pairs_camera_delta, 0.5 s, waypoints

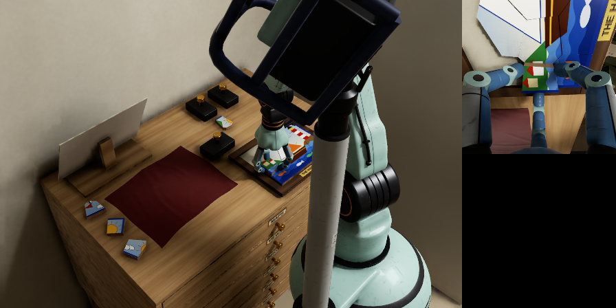R 113 29 1414, 0 73 68, 20 67 -72, 45, tips 0 -31 146, 27 15 146, -27 15 147. Base. Camera 1027, 0 -73 -69

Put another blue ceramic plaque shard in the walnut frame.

position x=+0 y=+0 z=+0 grip=+6 thumb thumb_x=+0 thumb_y=-3 thumb_z=+0 index index_x=+3 index_y=+2 index_z=+0 middle middle_x=-2 middle_y=+2 middle_z=+0 | base forward=+0 left=+0 turn_left=+0.0
